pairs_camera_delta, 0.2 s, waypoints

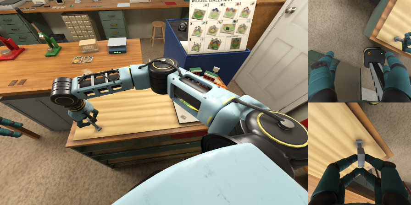R -308 76 538, -17 49 85, -57 65 -49, 8, tips 19 -10 130, 19 15 130, -19 5 130, -19 -5 130. L -479 111 331, 0 61 80, 85 -42 32, 112, tips 19 66 131, 19 -66 131, -19 -66 131, -19 66 131. Base. Head -32 53. Camera 579, 0 -61 -80

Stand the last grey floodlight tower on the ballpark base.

R: position x=+16 y=-16 z=-18 rotation rx=+0.0 ry=+3.1 rz=+3.9 grip=-8 thumb thumb_x=+0 thumb_y=+12 thumb_z=-6 index index_x=+0 index_y=-22 index_z=-10 middle middle_x=+0 middle_y=-19 middle_z=-11 ring ring_x=+0 ring_y=+19 ring_z=-11 | L: position x=+0 y=+0 z=+0 rotation rx=+0.0 ry=+0.0 rz=+0.0 | base forward=+0 left=+0 turn_left=+0.0 | head pan=+0.1 tilt=+0.0
